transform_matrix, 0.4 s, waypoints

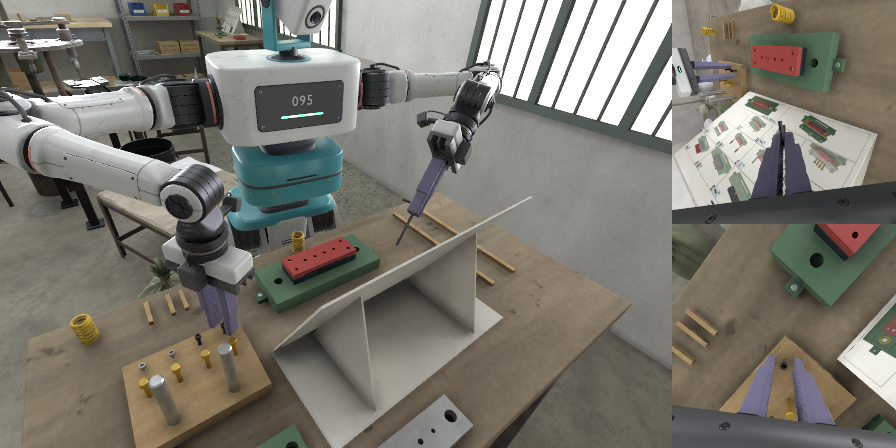R 430 -267 51, -1 0 -100, 77 64 0, 25. L 417 133 175, 30 -64 -71, -29 64 -71, 4. Base. Camera 854 -282 539, -72 39 -58, 45 89 4
right matrix: -0.641 0.768 -0.006 0.430 0.768 0.641 -0.001 -0.267 0.003 -0.005 -1.000 0.051; gripper: 0.025
left matrix: -0.908 -0.295 0.297 0.417 -0.419 0.642 -0.643 0.133 -0.001 -0.708 -0.706 0.175; gripper: 0.004
base: 0.000 0.000 0.000

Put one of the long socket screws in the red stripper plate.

right gripper: 0.000
left gripper: 0.000
